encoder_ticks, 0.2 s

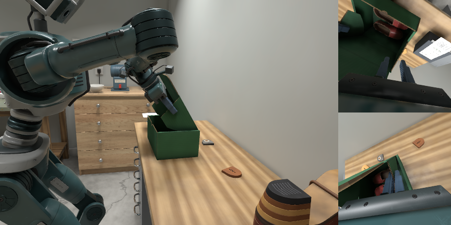R joints 110 35 -109 129 -123 80 117, 454 -107 190, 65 -3 -76, -23 -96 -16, 5. L joints 96 44 -83 130 66 -82 94, 440 93 236, 58 -19 -79, -3 97 -25, 30. Torso joints 365. Base. Camera 176 -849 387, 32 91 -25, 95 -32 3
3298,2447,813,3521,648,2963,3377,5,3137,2547,1108,3530,2795,1112,3120,30,365,0,0,2048

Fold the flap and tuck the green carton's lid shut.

3297,2448,812,3522,646,2961,3377,7,3136,2548,1151,3519,2867,1118,3178,31,365,0,0,2048
